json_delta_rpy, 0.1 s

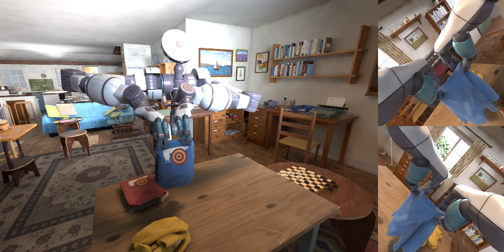R 763 -259 1059, 34 2 -94, 87 39 32, 1, tips 27 50 151, 33 73 155, 6 70 153. L 759 -150 1060, 33 2 -94, -89 33 -31, 1, tips 20 -49 152, 25 -71 154, 6 -70 154. Base. Camera 1388 -336 1308, -92 30 -27, 31 95 -2

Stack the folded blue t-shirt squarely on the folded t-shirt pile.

{"right": {"position": {"x": 1.7, "y": -11.0, "z": 0.0}, "rotation": {"roll": -0.3, "pitch": -0.9, "yaw": 1.5}, "grip": 0.00, "middle": {"middle_x": 0.4, "middle_y": -1.0, "middle_z": 0.6}}, "left": {"position": {"x": -0.6, "y": -10.7, "z": -0.5}, "rotation": {"roll": -0.1, "pitch": -0.4, "yaw": 1.7}, "grip": 0.00}}
